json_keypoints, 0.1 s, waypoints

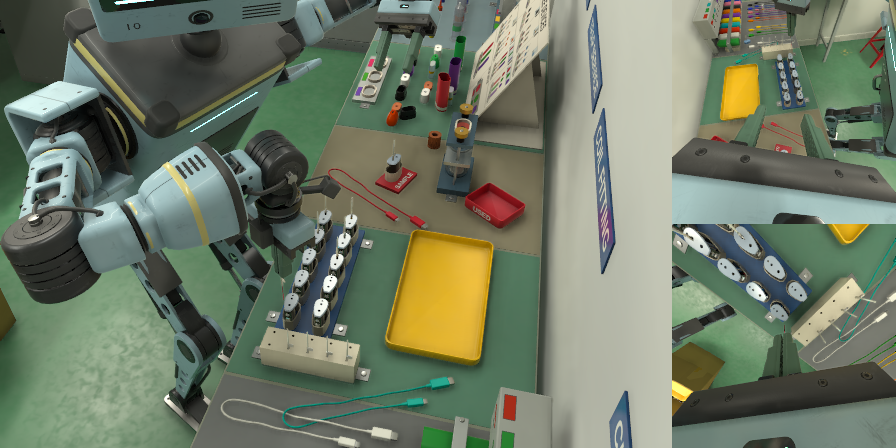R 462 -164 954, 0 0 -100, 98 -19 0, 1. L 364 263 1093, 23 -76 -61, -97 -14 -20, 50. Base. Camera 991 -685 1720, -46 57 -67, 78 63 0
{"right": {"points": [462.2, -163.3, 1073.6, 451.3, -161.8, 953.6, 472.0, -165.7, 953.6]}, "left": {"points": [336.3, 354.2, 1165.7, 330.4, 258.4, 1085.6, 398.5, 268.1, 1099.7]}, "base": [0.0, 0.0, 0.000]}

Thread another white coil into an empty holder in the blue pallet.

{"right": {"points": [454.8, -145.7, 1073.9, 444.8, -142.5, 954.0, 463.7, -149.2, 953.9]}, "left": {"points": [337.3, 353.4, 1165.5, 330.8, 257.6, 1085.4, 399.0, 267.2, 1099.2]}, "base": [0.2, -0.5, 0.000]}
